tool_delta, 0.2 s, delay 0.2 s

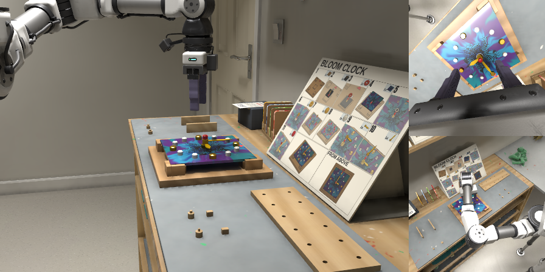R -14 189 983, 1 100 1, 20 -1 98, 73. Base. Camera 1182, 0 27 96, 100 0 0

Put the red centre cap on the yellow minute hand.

R512495479501501500537 B500500500
